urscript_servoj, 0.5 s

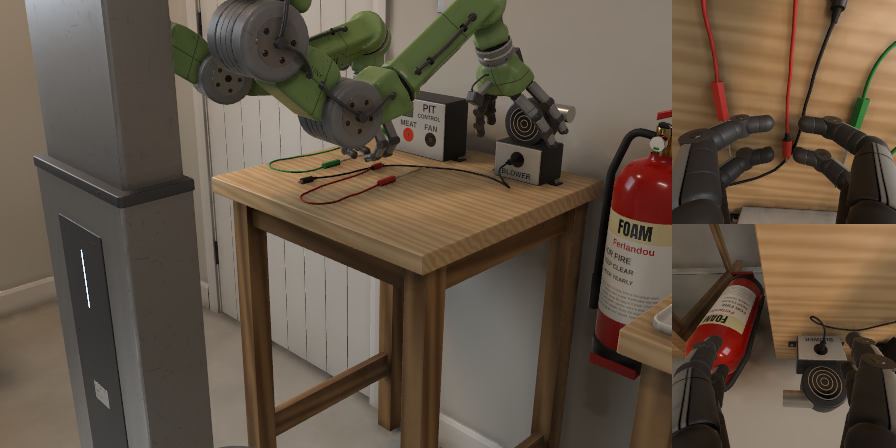R joints 6 -23 61 85 141 116 44, 538 -249 141, 47 -5 -88, 1 100 -6, 126, tips 18 -74 147, 18 74 147, -18 74 147, -18 -74 147. L joints -17 -9 53 63 50 -135 -18, 481 75 31, 0 0 -100, -7 100 0, 22, tips 18 21 131, 18 -17 130, -18 -17 130, -18 17 131. Torso joints 757. Base. Camera -568 -978 454, 63 69 -36, 74 -68 -1
servoj([0.1124, -0.4078, 1.0644, 1.4897, 2.4634, 2.0311, 0.7711]) # right
rq_move(0) # right
set_thumb([0.018, -0.074, 0.147]) # right
set_index([0.018, 0.074, 0.147]) # right
set_middle([-0.018, 0.074, 0.147]) # right
set_ring([-0.018, -0.074, 0.147]) # right
servoj([-0.2970, -0.1632, 0.9250, 1.0973, 0.8802, -2.3608, -0.3179]) # left
rq_move(211) # left
set_thumb([0.018, 0.021, 0.131]) # left
set_index([0.018, -0.017, 0.130]) # left
set_middle([-0.018, -0.017, 0.130]) # left
set_ring([-0.018, 0.017, 0.131]) # left
set_torso([0.757])
set_base([0.000, 0.000, 0.0000])

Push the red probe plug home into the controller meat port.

servoj([0.1125, -0.4063, 1.0637, 1.4882, 2.4640, 2.0306, 0.7716]) # right
servoj([-0.3213, -0.2312, 0.8906, 1.1564, 0.8314, -2.2866, -0.3431]) # left
rq_move(236) # left
set_thumb([0.018, 0.015, 0.129]) # left
set_index([0.018, -0.012, 0.129]) # left
set_middle([-0.018, -0.012, 0.128]) # left
set_ring([-0.018, 0.012, 0.129]) # left
set_base([0.000, 0.000, -0.0001])
